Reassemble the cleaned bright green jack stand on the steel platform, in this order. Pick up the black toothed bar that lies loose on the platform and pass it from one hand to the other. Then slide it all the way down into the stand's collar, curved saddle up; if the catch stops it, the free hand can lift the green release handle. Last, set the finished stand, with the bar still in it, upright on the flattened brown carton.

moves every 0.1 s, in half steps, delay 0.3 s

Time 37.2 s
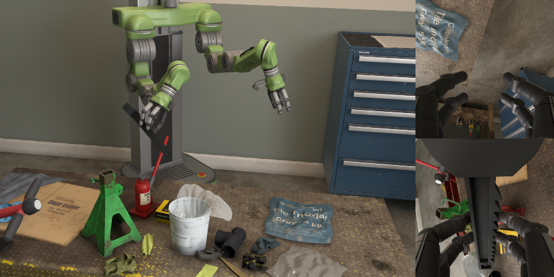C523 R445669681453577456526560576026t518478645i518520645m482521646r482478646e441662765 L579657714534594506483500599052t518534647i518466647m482466647r482534647e532624778

R563506519506460531500 L406492465500518500500
R563512519506462533500 L396492465500522500500
R563516519506462533500e510504508 L394490467498522500500e446500486
R563522519506462533500 L391490472498520500500e447500488
R563526519505464536500 L390492476500520500500e445496490
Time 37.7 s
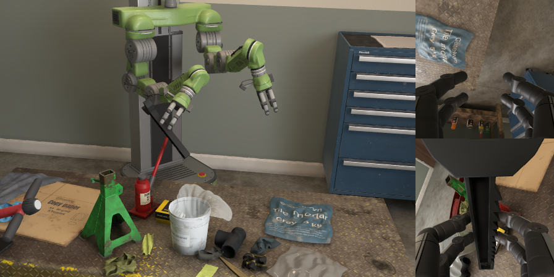C523 R463670685450565443477553581026t518478645i518520645m482521646r482478646e445663770 L563656706534594502494500600052t518534647i518466647m482466647r482534647e523623775

R563532519503464536500e509510506 L389492482500522502500e446494492
R565532518503464536500 L387490485498522502500
R563538521501464538500 L386490489498520500500
R563540519501466536500 L389492494500520500500
R558538518500470535500 L392490498500520500500
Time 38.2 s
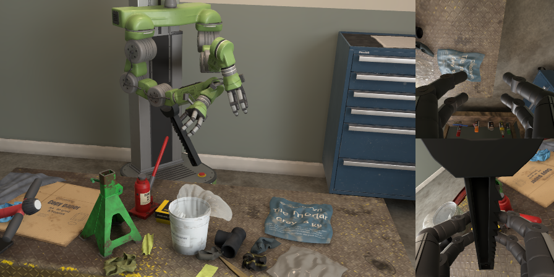C523 R478677688452553430438536570026t518478645i518520645m482521646r482478646e448666775 L536654698534594496513500599052t518534647i518466647m482466647r482534647e507623773

R550532515500474531500 L399492503500520502500
R539526513498478523500 L416494506500516502500
R530516511499484518500t500523490 L436494506498512500500
R515506505500492510500m499460478 L468494504
R505496503 L493496503
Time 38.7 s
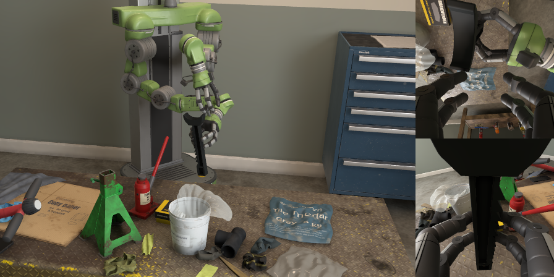C523 R496690692460538416411506545026t518480645i518521646m482522646r482479645e451670778 L503652694532594489534500594052t518534647i518466647m482466647r482534647e492621773

L501498504
Re498522500
hold
hold
hold
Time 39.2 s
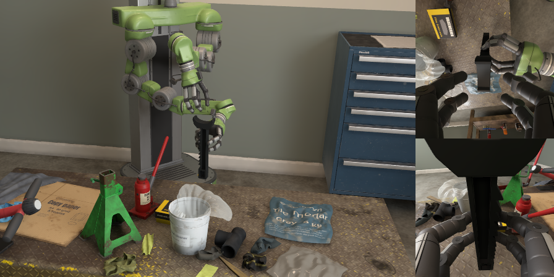C523 R500693693464534413407498538025t518479645i518520646m482522646r482479646e452671779 L495652694531594486538501592052t518534647i518466647m482466647r482534647e488620774

hold
hold
L501496504
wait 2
Rt501524489i499464480m499460477r499537480
hold
L503504504502500500500
Re502496500 L506520499e502514489
L509534494502498498500
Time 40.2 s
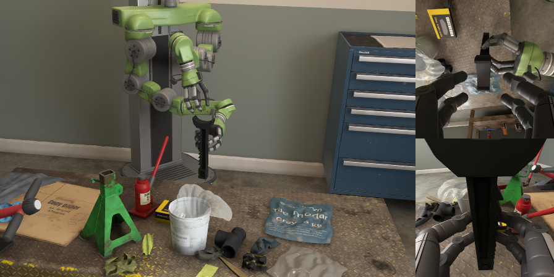C523 R500693693464534413408499538025t518479645i518520646m482522646r482479646e452672779 L495652694531594486538501592052t518534647i518466647m482466647r482534647e488620774

L511544494502498498500
L513544495
L514542499
L513534502500500500500
L510524500
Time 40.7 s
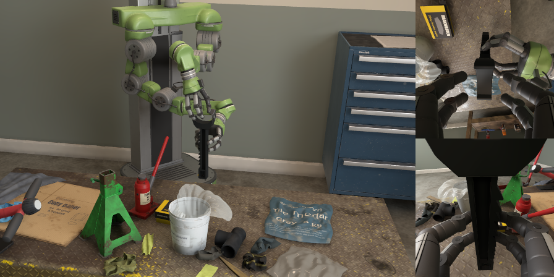C523 R500693693464534413408499538025t518479645i518520646m482521646r482478646e452672779 L497660692533594489537498593052t518534647i518466647m482466647r482534647e489624772

L506514501
L503504504
hold
hold
hold
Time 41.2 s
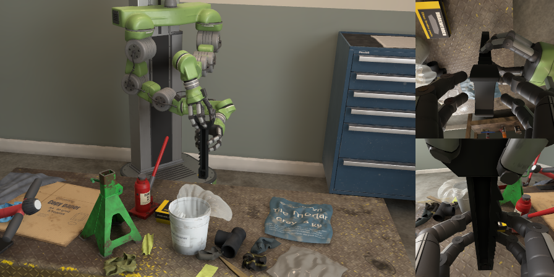C523 R500693693464534413408499538025t518479645i518520646m482521646r482478646e452672779 L500668691533594489537498593052t518534647i518466647m482466647r482534647e490629772

Lt500497500i500503500m500503500r500497500
Rt500524490i499464480m499460477r499538480 Lt500491500i500509500m500509500r500491500
Ri499464480m499460477r499538480 Lt500488500i500512500m500512500r500488500
Ri499464480m499460477r499537480 Lt500488500i500513500m500512500r500488500
Ri499464480m499460477r499538480 Lt500494500i500505500m500505500r500495500
Ri499464480m499460478r499538480 Lt500492497i500512496m500512496r500488496
Ri499464480m499460477r499538480 Lt500482493i500526489m500526489r500474489
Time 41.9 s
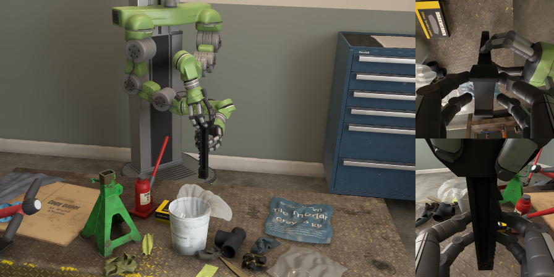C523 R500693693464534413408499538026t518479645i518520646m482521646r482478646e452672779 L500668691533594489537498593034t518524647i518475647m482475647r482525647e490629772

Ri499464480m499460477r499538480 Lt500473486i500539478m500538479r500462479
Ri499464480m499460477r499538480 Lt500473486i500539478m500538479r500462479
Ri499464480m499460477r499538480 Lm500538479
Ri499464480m499460477r499538480 Lt500474487
Rt501524490i499464480m499460477r499538480
Ri499464480m499460477r499538480
Ri499464480m499460477r499538480
Ri498464480m499460477r498538480
Ri498464480m499460477r498538480e500516500
Ri498464480m499460477r498538480 L499494504
Ri498464480m499460477r498538480
Ri499464480m499460477r498538480
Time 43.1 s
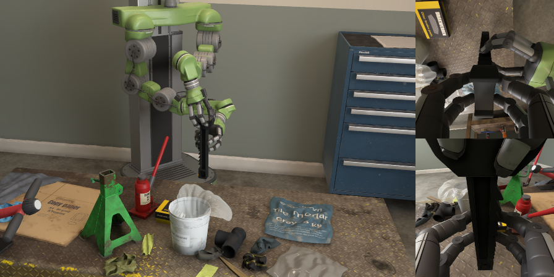C523 R500693693464534413407499538026t519479645i518520646m482521646r482478646e452672779 L500668691533594489537498593023t518519646i518480646m482480646r482519646e490630772

Ri499464480m499460477r498538480
Ri499464480m499460477r499538480
R500498502t500512496i499480492m499478491r499521492
Rt499500500i500499500m500499500r500501500
Rt500499500i500501500m500501500r500499500
Rt500499500i500501500m500501500r500499500
Rt501498500i500501500m500501500r500499500
Rt500498500i500501500m500501500r500498500
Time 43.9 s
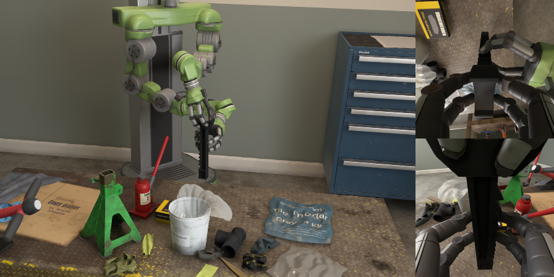C523 R500693693464534413408499538027t519478646i518521646m482522646r482478646e452673779 L500668691533594489537498593023t518519646i518480646m482480646r482519646e490630772

Rt500490500i500509499m500509500r500491500
Rt500489500i500513499m500511500r500488500
Rt500491501i500513499r500490500
R499500504i500506500
Ri500501500
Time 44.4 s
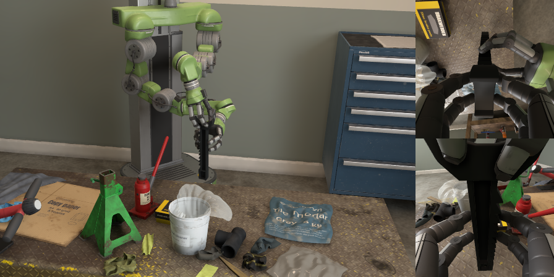C523 R500692693464534413408499538037t519474646i518527647m482526646r482474646e453673779 L500669691533594489537498593023t518519646i518480646m482480646r482519646e490630772

Rt500499500i500498501
Rm500501500
hold
hold
hold
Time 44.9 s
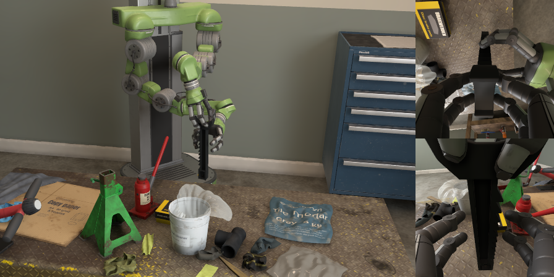C523 R500693693464534413408499538056t519464647i518537647m482535646r482464646e452673779 L500668691533594489537498593023t519519646i518480646m482480646r482519646e490630772

R505498515
R516496540
R516496562 L507482503500504500500
R508498574 L521464502500510500500
R499498571500500500500 L539444501498518500500
R493498558 L553424502498524500500
R489498529 L565418502500530500500
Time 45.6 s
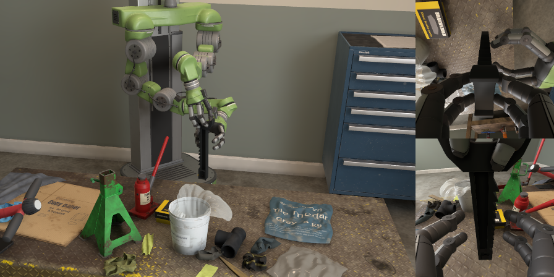C523 R503692700464534413407499538056t519464647i518536647m482536646r482464646e453673781 L500668691532594489539498592023t519519646i518480646m482480646r482519646e491630772

R484494489502504498500 L576418502500536500500
R477490455505506495500e501498494 L584426503500540500500e556484494
R471488430509508494500e500496490 L589428506500542500500e560482495
R463484413511510494500 L591430509500542500500
R458480404511510492500 L594432513500542500500
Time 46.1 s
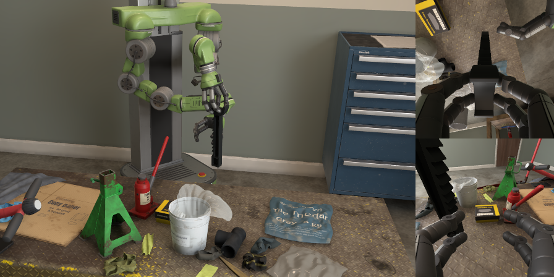C523 R500692710464535414408499538056t519464647i518536647m482536646r482464646e449673785 L516651690528594481560498580023t519519646i518480646m482480646r482519646e500625772

R451480399511510492500 L597438516500544502500
R447482400510512490500 L597444518500546500500
R443482403512512490500 L598446522500546500500
R439480406512510490500 L597446527500546500500
R434478407510510490500 L591448528498544500500
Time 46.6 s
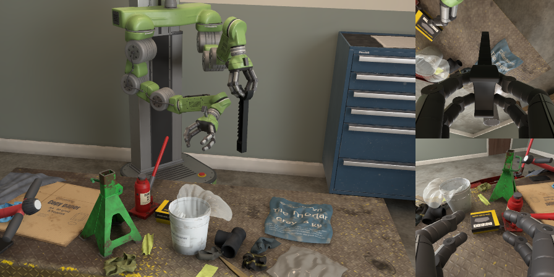C523 R490689686459546421412501547056t519464647i518536647m482536646r482464646e450671775 L541635692517594472587499549023t519519646i518480646m482480646r482519646e518619773

R428478410510510490500 L580456528498538500500
R423480413513510492500 L566462526500532500500
R419480418513510492500 L549468523500524500500
R416480422510512490500 L530474517500516498500
R411480427510512490500 L510484510
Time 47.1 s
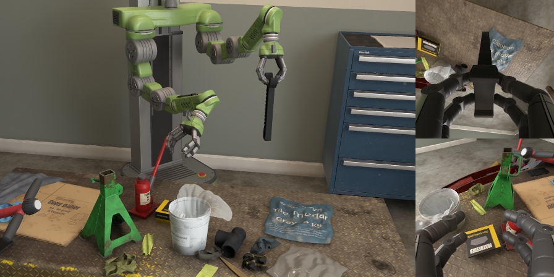C523 R473685659455559432418502557056t519464647i518536647m482536646r482464646e452665759 L567624697503594467600500509023t519519646i518480646m482480646r482519646e537606777

R407480430510510490500
R406480432512510490500 L495492507
R407482436510510490500
R410482442511510492500
R417482450509508492500
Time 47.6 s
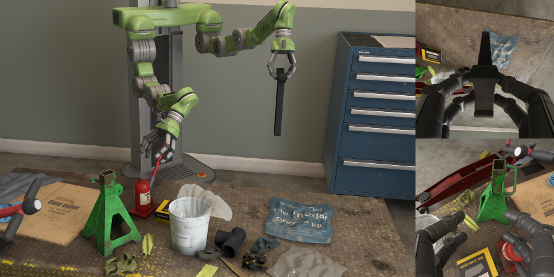C523 R450681638454570445425502566056t519464647i518536647m482536646r482464646e448655741 L575620700499594467600499496023t519519646i518480646m482480646r482519646e542599780

R434484462507506493500
R459490479503504495500
R482492493
hold
hold
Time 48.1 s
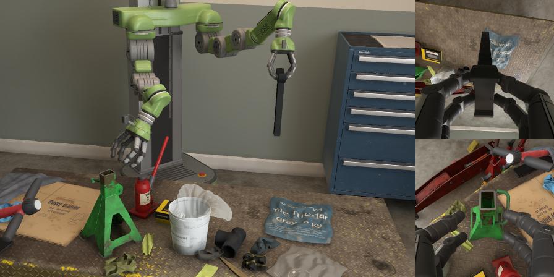C523 R429678623455578456430500572056t519464647i518536647m482536646r482464646e439642724 L574620700499594467600499496023t519519646i518480646m482480646r482519646e542599780

R501496504500500500500
hold
hold
hold
hold
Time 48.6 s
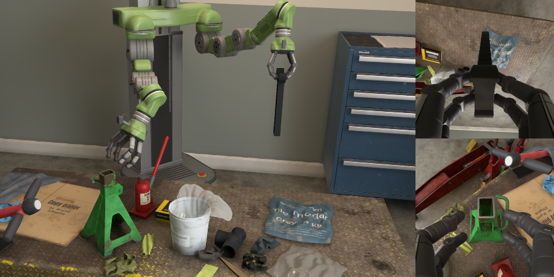C523 R426677621455579457431500573056t519464647i518536647m482536646r482464646e438641722 L575620700499594467600499496023t519519646i518480646m482480646r482519646e542599780

R499496506 L496492511
L494492511
hold
L498492509
hold
hold
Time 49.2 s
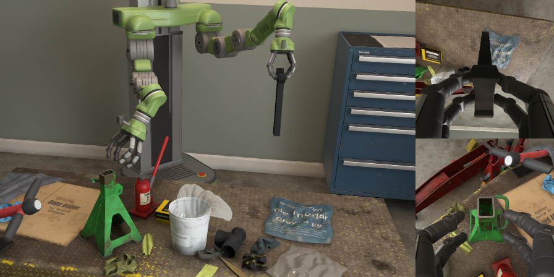C523 R426677621455579457431500573056t519464647i518536647m482536646r482464646e438641723 L574620700499594467600499496023t519519646i518480646m482480646r482519646e542600780

R491506498
R482520491500502500500
R475530484
R474536482
R477534484
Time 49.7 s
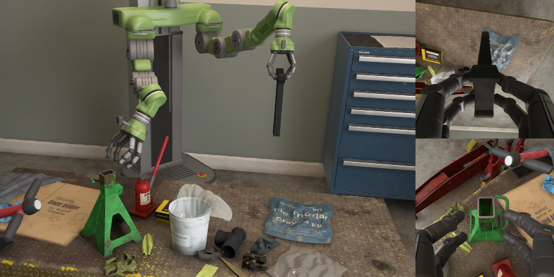C523 R426678621455579457431500573056t519464647i518536647m482536646r482464646e438641722 L574621700499594467600499496023t519519646i518480646m482480646r482519646e542600780

R479532486
R482524489
R489518494
R494508499
hold
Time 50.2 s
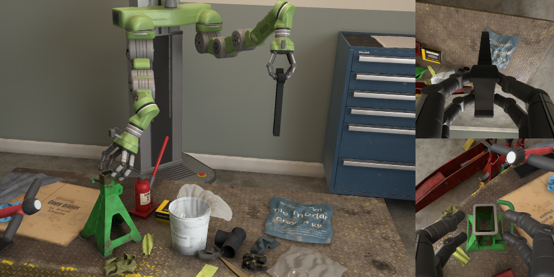C523 R419688615455579458432500573056t519464647i518536647m482536646r482464646e435642718 L574621700499594467600499496023t519519646i518480646m482480646r482519646e542600780

hold
Rt500502500i500498500m500498500r500502500
Rt500508500i500492500m500492500r500508500
Rt500512500i500488500m500488500r500512500
Rt500512500i500488500m500488500r500512500
Rt500512500i500487500m500488500r500512500
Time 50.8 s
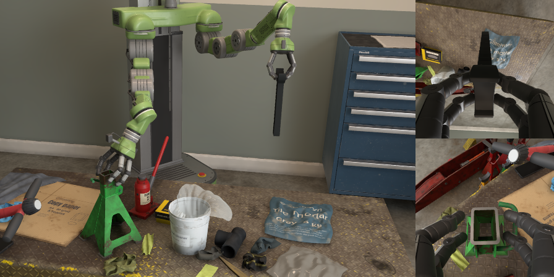C523 R417691613455579458432500573056t519464647i518536647m482536646r482464646e435643717 L574621700499594467600499496023t519519646i518480646m482480646r482519646e542600780

Rt500502499i500496498m500497499r500503499
Rt500512495i500482493m500482494r500516494
Rt500522490i500467484m500468485r500531486
Rt500529486i500460479m500461479r500539480
Rt500528487
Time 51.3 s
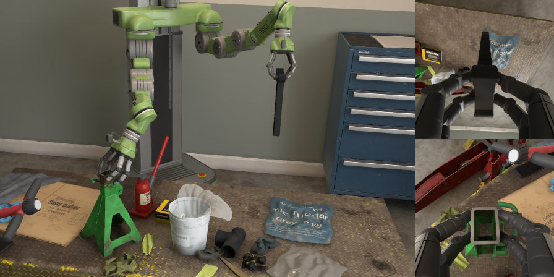C523 R417691613455579458432500573032t519476647i518525648m482525647r482476647e435643717 L574621700499594467600499496023t519519646i518480646m482480646r482519646e542600780

R501492504m500462480r500537481
R501482504
R501470504
R501452504
R503432504
R508412509496496501500
